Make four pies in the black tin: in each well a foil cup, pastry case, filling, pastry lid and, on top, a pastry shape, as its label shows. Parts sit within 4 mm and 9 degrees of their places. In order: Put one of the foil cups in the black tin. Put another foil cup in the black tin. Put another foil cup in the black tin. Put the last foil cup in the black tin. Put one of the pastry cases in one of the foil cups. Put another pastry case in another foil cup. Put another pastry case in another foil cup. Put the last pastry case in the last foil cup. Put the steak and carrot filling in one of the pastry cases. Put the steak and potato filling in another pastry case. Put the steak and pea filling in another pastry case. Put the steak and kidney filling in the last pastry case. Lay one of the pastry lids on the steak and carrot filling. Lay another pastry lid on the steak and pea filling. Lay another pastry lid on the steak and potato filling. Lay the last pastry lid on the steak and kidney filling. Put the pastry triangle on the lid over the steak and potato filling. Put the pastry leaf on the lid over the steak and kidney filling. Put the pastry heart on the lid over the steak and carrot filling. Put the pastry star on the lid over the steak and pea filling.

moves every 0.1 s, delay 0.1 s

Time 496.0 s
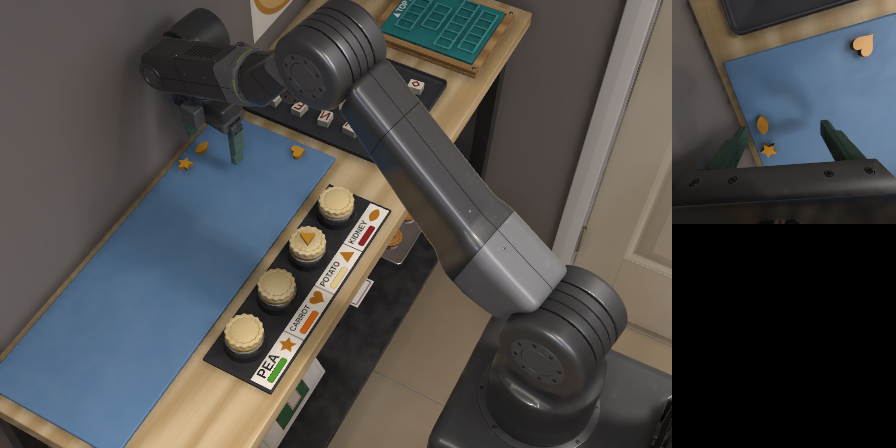C553 R447799519500600501579500438092e497691457

R502513499
R500511499
R500508499
R500504499
R501501499
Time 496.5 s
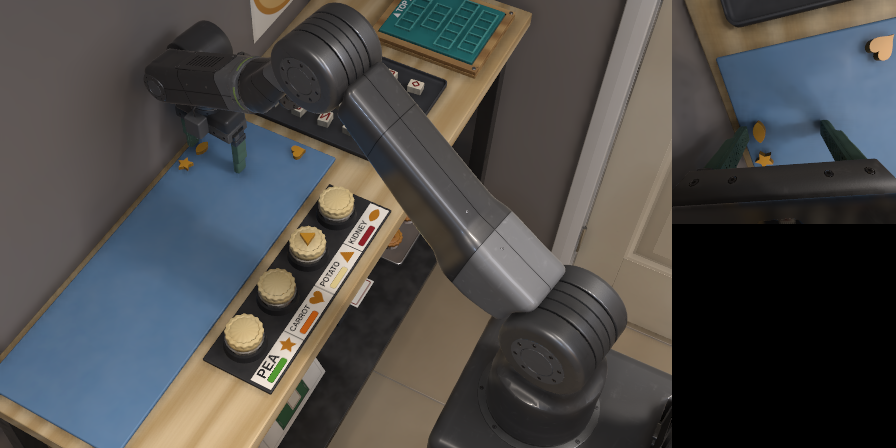C553 R447805519499600500581501442092e496694458

hold
R501499500500499500460
R501499500500499500460
R500499499500500500460
R500499499500500500460
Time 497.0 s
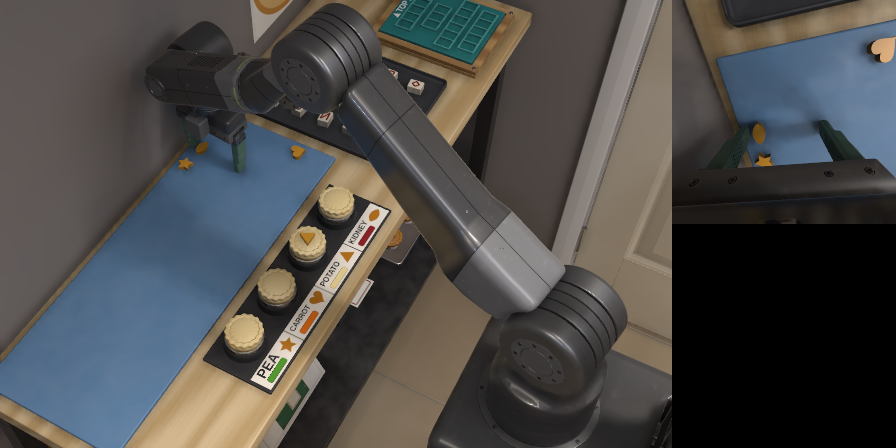C553 R447805519500600500582501443078e495694458

R500499499500500500460
R501499499500500500475
hold
hold
hold
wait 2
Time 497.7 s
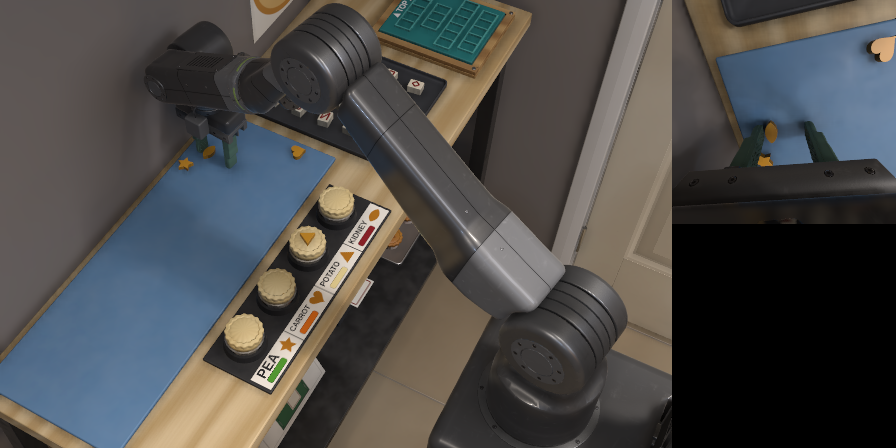C553 R447805519500600500582500443044e495694458

hold
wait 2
R500499499500502500487
R500499499500503500500
R501500499500502500500
hold
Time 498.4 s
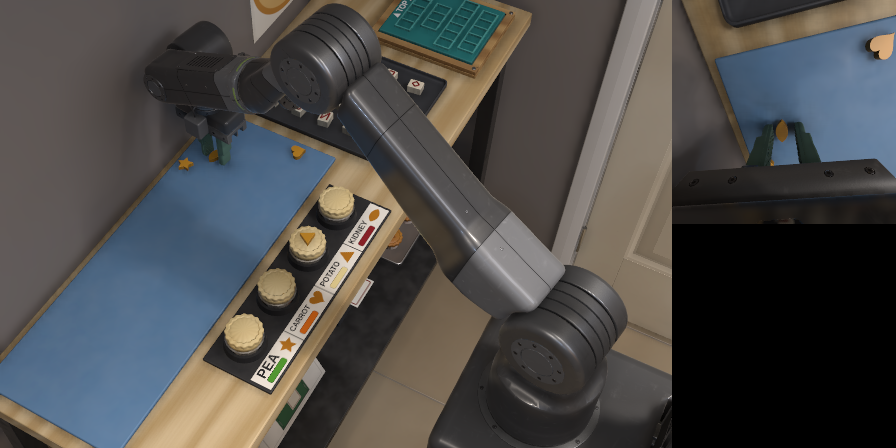C553 R447805519500600500581500441027e495694458

R501499499
hold
hold
hold
R500496499
R500492499
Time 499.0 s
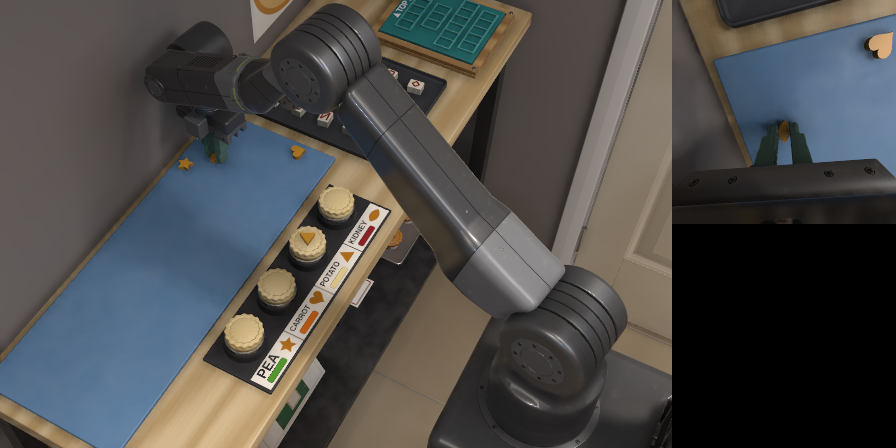C553 R447805519500600500580500440014e495694458

R501487499
R501484499
R504480497
R509478494
R519479489500498500500
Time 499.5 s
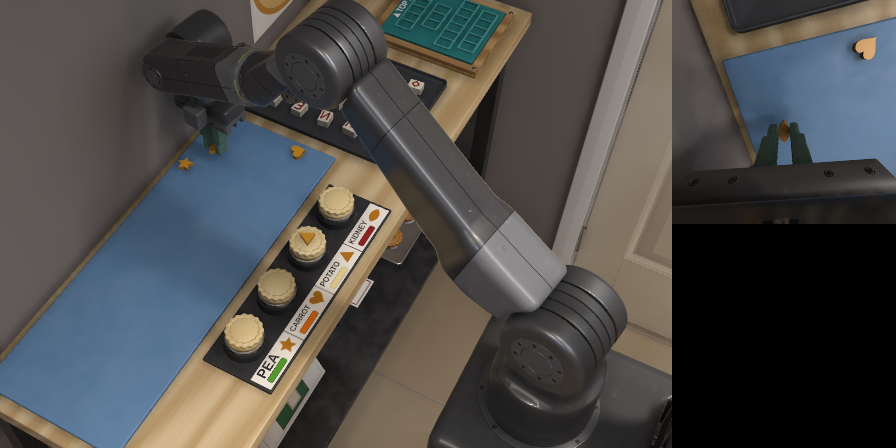C553 R448798518500600500580500440014e497690457

R529483482500497500500
R536489478500497500500
R540495476500497499500
R541498475500496499500
R541499475500496500500
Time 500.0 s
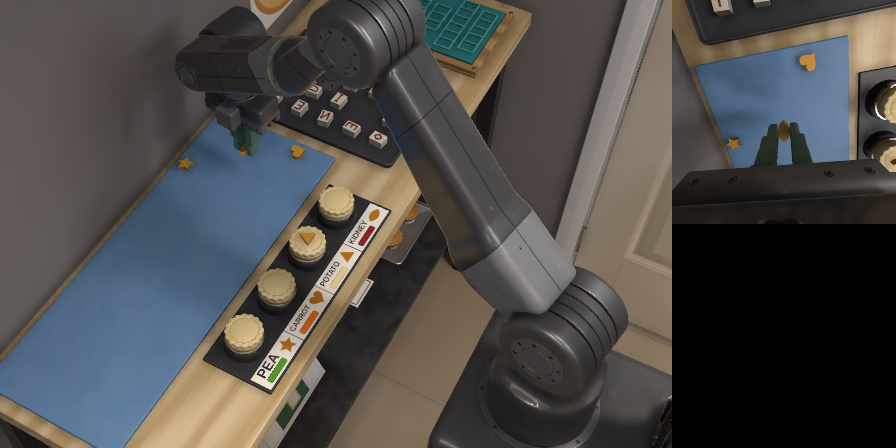C553 R464791509500600500583500444014e508675450

R541499475500497500500
R541500475500497500500
R539500476500497500500
R537500477500497499500
R532502481500497499500
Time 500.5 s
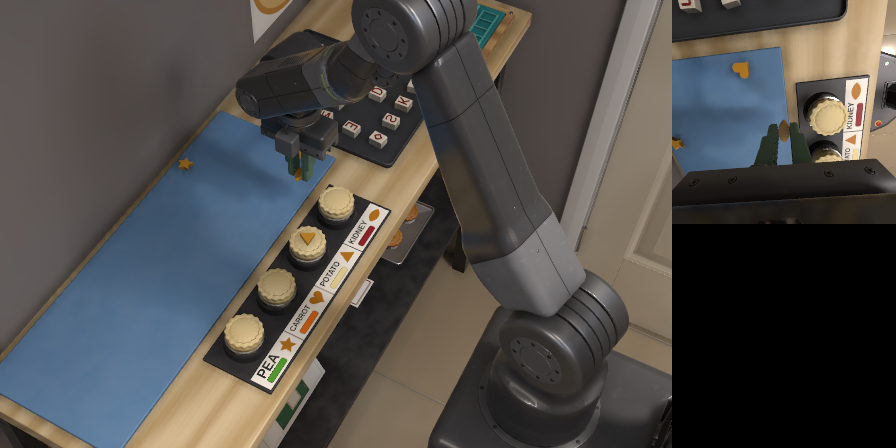C553 R486791495499600501586501450014e520664443

R525503485500497500500
R517504490499497500500
R510504494
R504503497
hold
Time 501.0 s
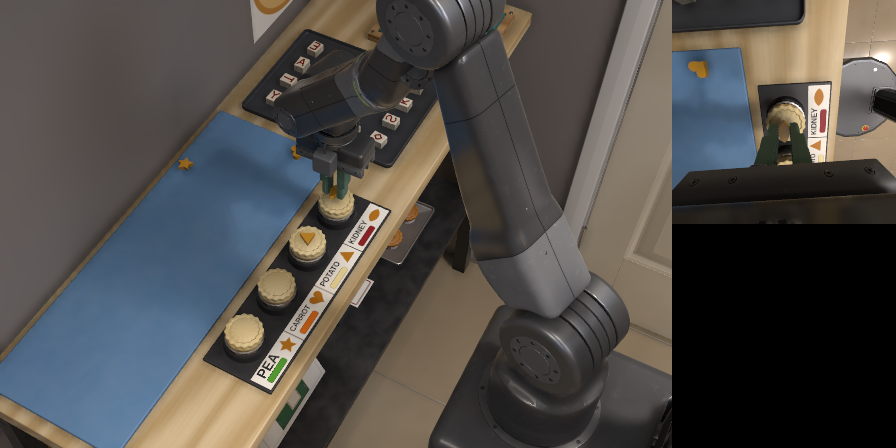C553 R498793489500600500589500454014e524660440

hold
hold
R501502499
R500505499
R500504499
R500502499501500500512
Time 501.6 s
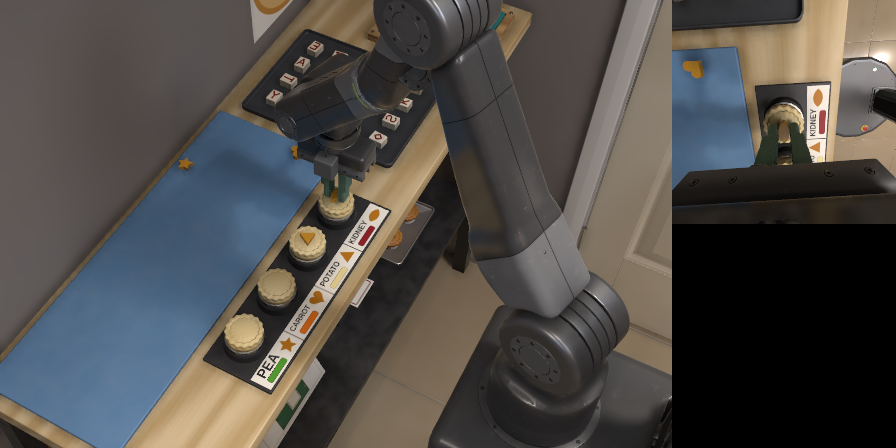C553 R498795488500600500589500454014e524661441

hold
R501500499
hold
hold
hold
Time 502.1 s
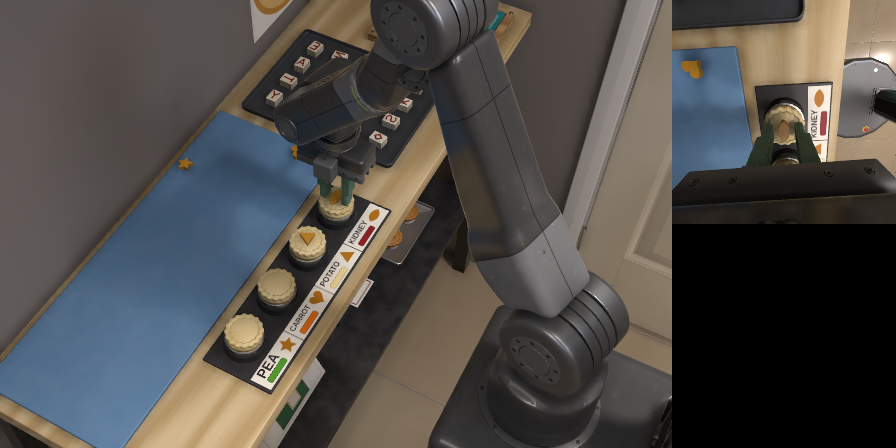C553 R498796488500600501589500454026e523661441

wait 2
R501493499
R500487500500499500507
R498486504500495500500
R496488509500489500500
R492491517500479500500
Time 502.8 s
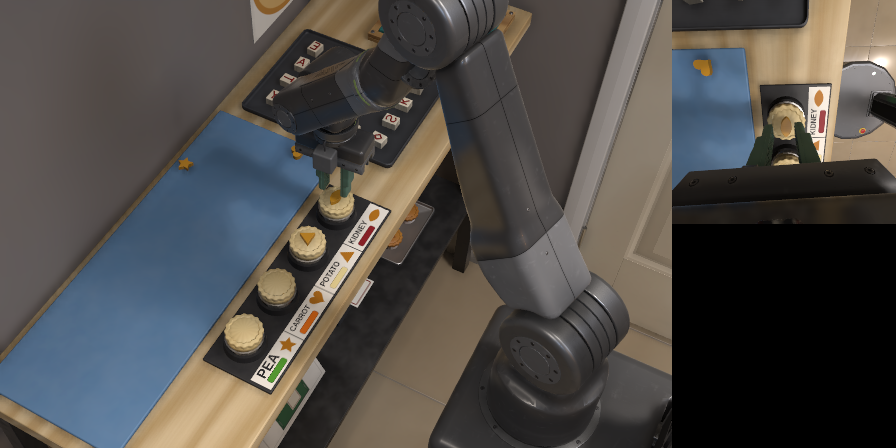C553 R497791490500600500591500459033e525659440

R489494524500472500500
R486497529500468500500
R485498532500466500500
R484500533500466500500
R485503532500466500500
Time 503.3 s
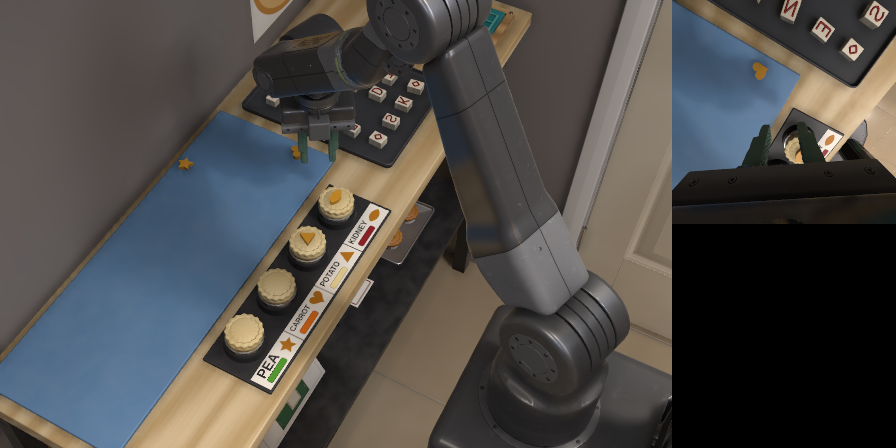C553 R490789505500600500599500514033e522664446

R486508530501466500500
R488512526501466500500
R491515518500467500500
R495516511500469500500
R498513505501476501500
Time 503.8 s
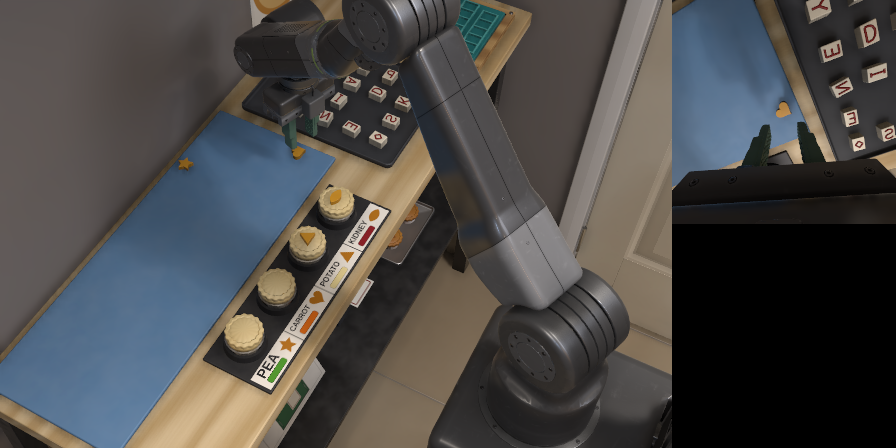C553 R483795519500600500571500571033e516674457

R499509501501485501500
R500504499500493500500
hold
hold
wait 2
R500499498
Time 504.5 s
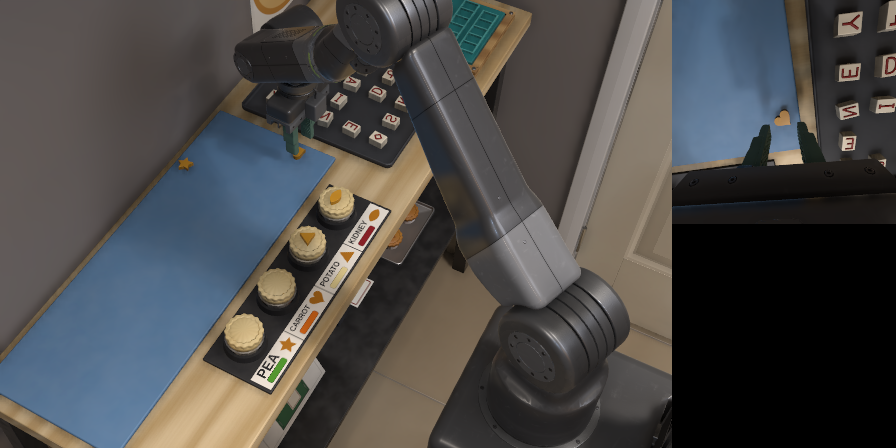C553 R483799520500600500556500583033e514677459

hold
hold
hold
R500504498500498500500
R500510498501497500500
R501512498
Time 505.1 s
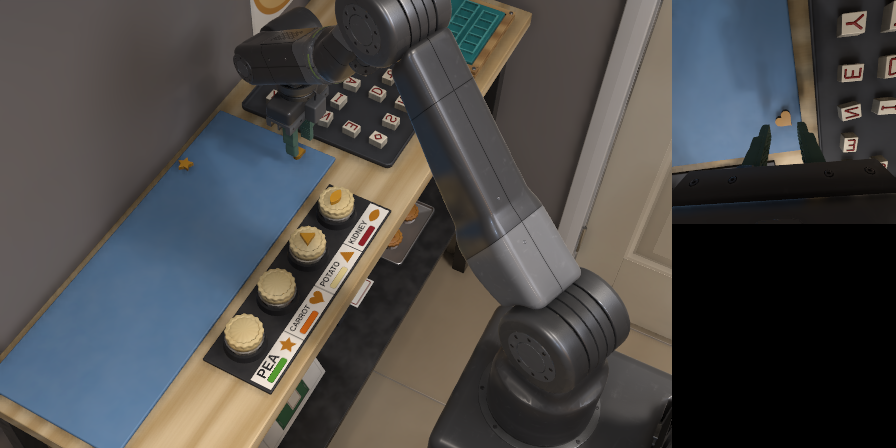C553 R483800520500600500554500584033e514678459

R501511498
R501508499
R500505499
hold
hold
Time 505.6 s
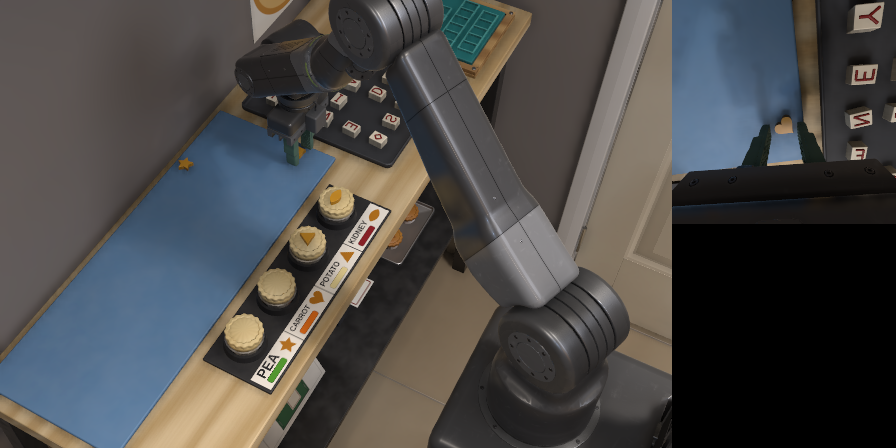C553 R483805519500600500553500585033e512680461

R501499499500500500486
hold
hold
hold
hold
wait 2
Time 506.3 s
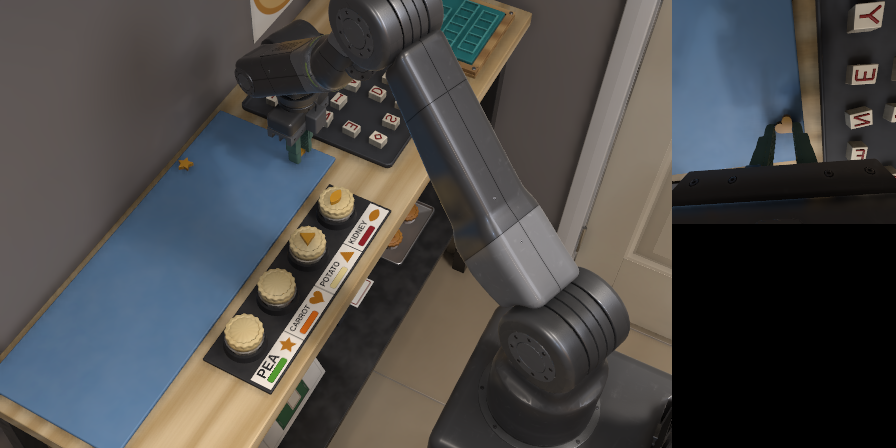C553 R483805519500600500553500585021e512680461

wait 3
R500495499
R500491499
R500487499
R501484498
R500480494500501500500
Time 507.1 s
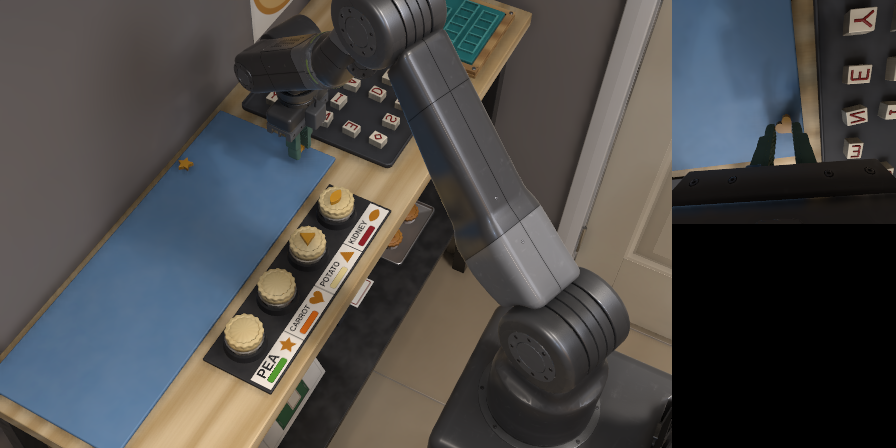C553 R483802519500600500553500585020e513679460

R499477489500503500500
R498478476500507500500
R497481464500510500500
R496488455500511500500
R496495451500512500500
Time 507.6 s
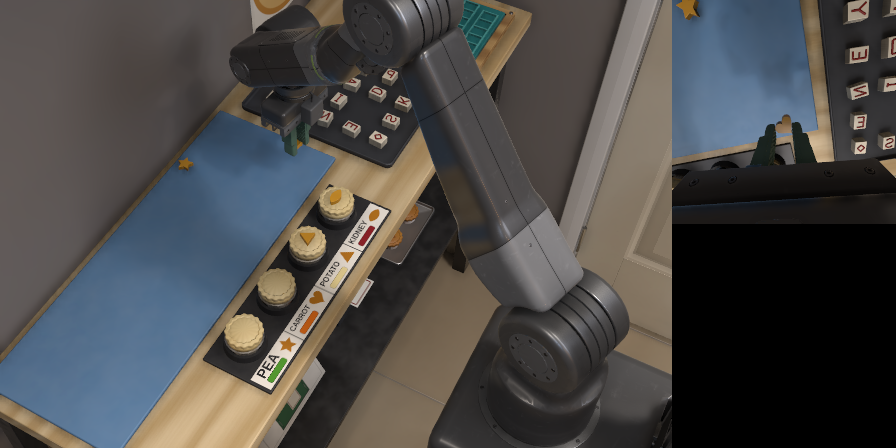C553 R482791510500600500561500579020e517670451

R495499449500513500500
R495499449499513500500
R496499450499512500500
R496499450500512500500
R496500450500512500500
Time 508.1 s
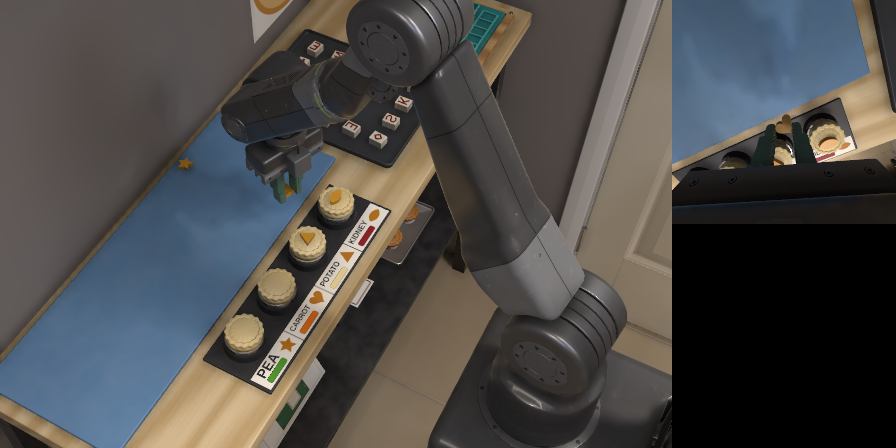C553 R479790483500600500578500562020e517661435

R496500450500513501500
R495500452499513501500
R496501455499512500500
R497503462499511500500
R498504470500510500500
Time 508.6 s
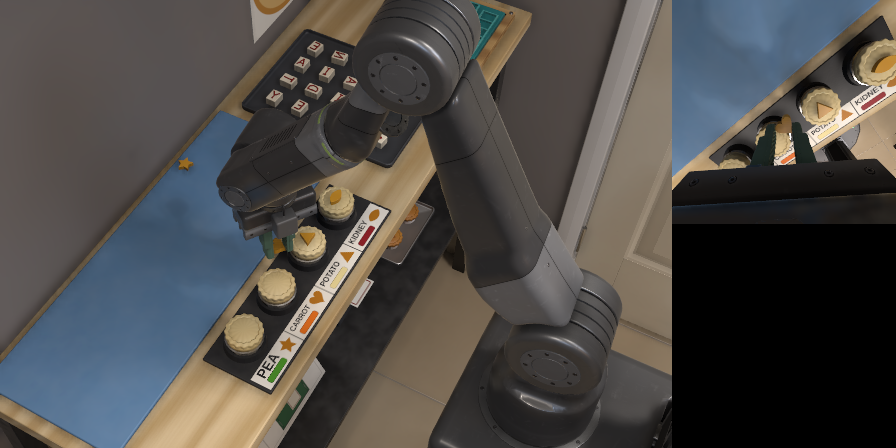C553 R476790456500600501591500542020e517657421

R499505480500508500500
R500505489499505500500
R500503496
hold
hold
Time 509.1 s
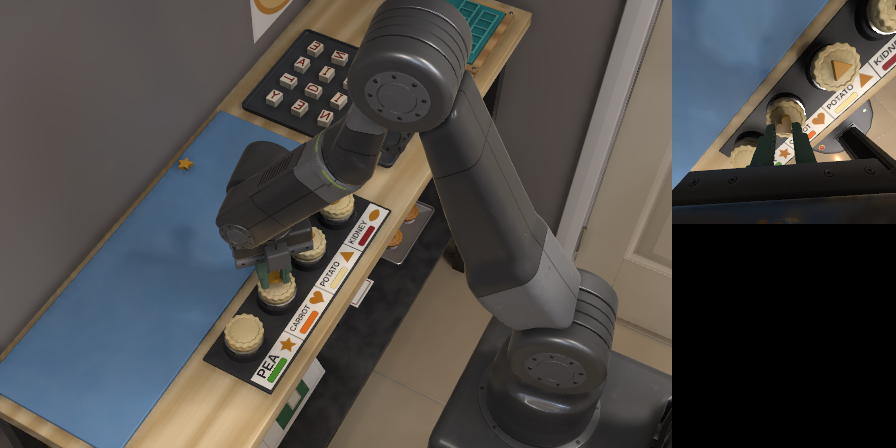C553 R475793447500600500595500530020e516657416

hold
hold
R501500500
hold
R501500500
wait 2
R501503500
R501506500
R501505500
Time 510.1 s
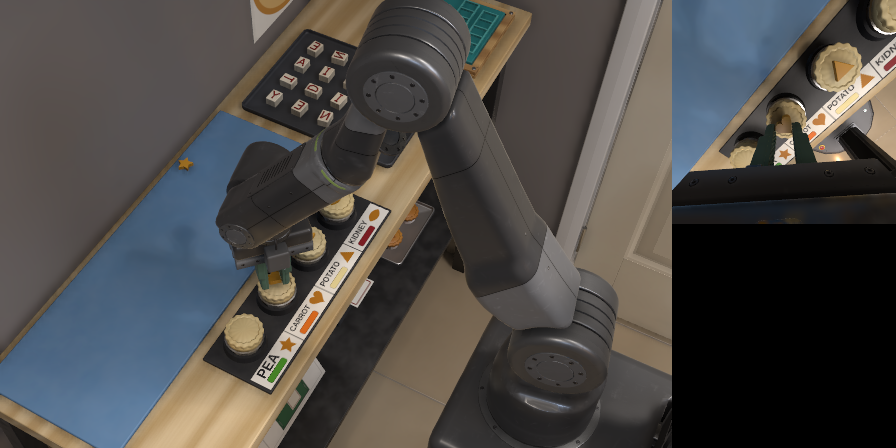C553 R475794447500600500595500531020e515657417

R501502500501500501513
R501501500
R501500499500500500500
hold
hold
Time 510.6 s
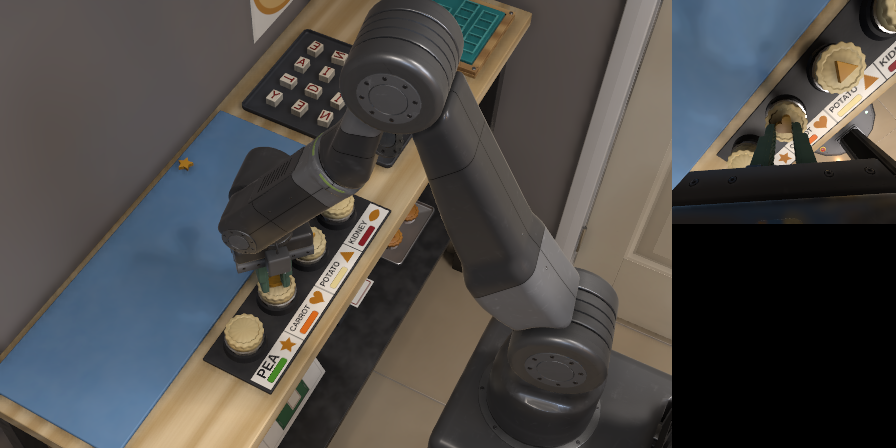C553 R475796447500600500595500531026e514658417

hold
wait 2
R501493500
R501488501500500500503
R498486506
R493488512501498501500
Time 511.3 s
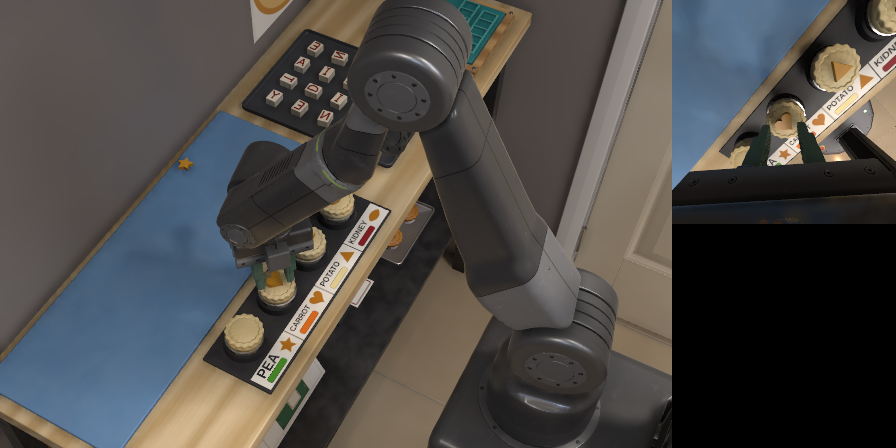C553 R475792447500600500595500531033e516657416

R487491521502496501500
R483495530503495501500
R479497536504494501500
R477499539504494502500
R475499541504493502500
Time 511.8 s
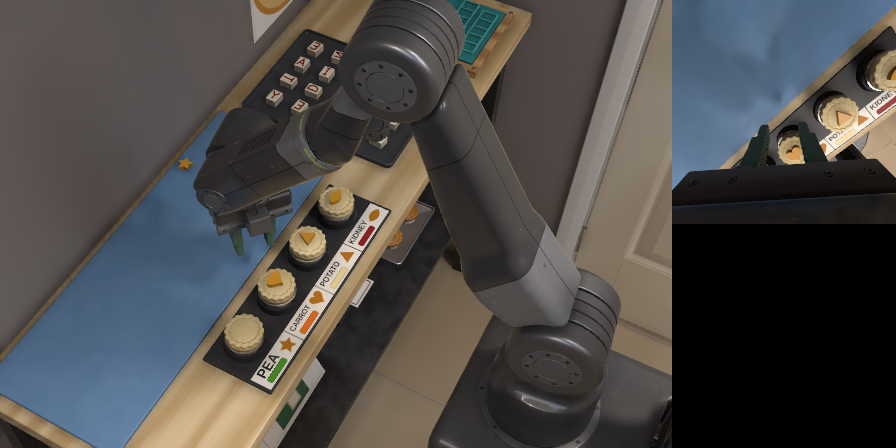C553 R466789462498600505592500539036e514659421

R475499542505493502500
R476499541505493502500
R476499541505493503500
R476499541504493503500
R476499541504493503500
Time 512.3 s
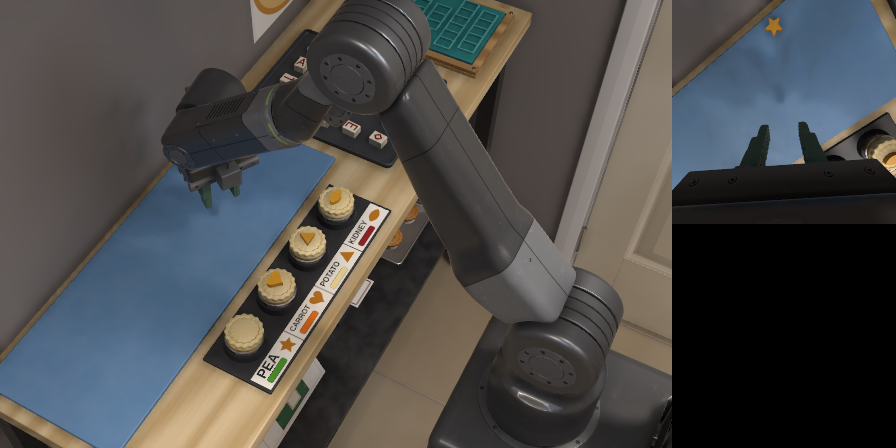C553 R452789485493599512586500551036e507667432

R476500541504493503500
R476501540504493503500
R476504538504493503500
R479509535504493503500
R485515526504493503500
